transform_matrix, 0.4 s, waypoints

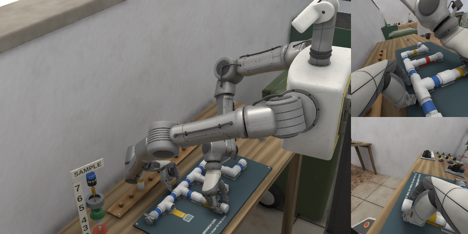R 318 116 30, -46 7 -88, 14 99 0, 16, tips 15 28 134, 16 72 135, 7 49 67, -11 47 60. L 546 80 32, -40 6 -91, 14 99 0, 16, tips 15 -28 134, 16 -73 136, 7 -47 80, -11 -44 71. Base. Camera -135 1336 1245, 40 -75 -52, -89 -45 -4
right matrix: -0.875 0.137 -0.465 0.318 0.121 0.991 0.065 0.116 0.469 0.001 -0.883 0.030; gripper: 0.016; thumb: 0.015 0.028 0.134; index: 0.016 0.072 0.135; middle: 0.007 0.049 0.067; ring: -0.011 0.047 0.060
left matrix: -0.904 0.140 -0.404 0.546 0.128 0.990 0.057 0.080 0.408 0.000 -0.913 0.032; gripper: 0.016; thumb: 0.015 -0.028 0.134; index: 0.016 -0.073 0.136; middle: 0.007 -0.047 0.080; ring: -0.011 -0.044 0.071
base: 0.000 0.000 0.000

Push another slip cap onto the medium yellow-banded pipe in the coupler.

right matrix: -0.875 0.137 -0.465 0.330 0.121 0.991 0.065 0.114 0.469 0.001 -0.883 0.028; gripper: 0.001; thumb: 0.015 0.043 0.130; index: 0.018 0.059 0.132; middle: 0.007 0.048 0.067
left matrix: -0.904 0.140 -0.404 0.545 0.129 0.990 0.056 0.080 0.408 -0.001 -0.913 0.032; thumb: 0.014 -0.028 0.134
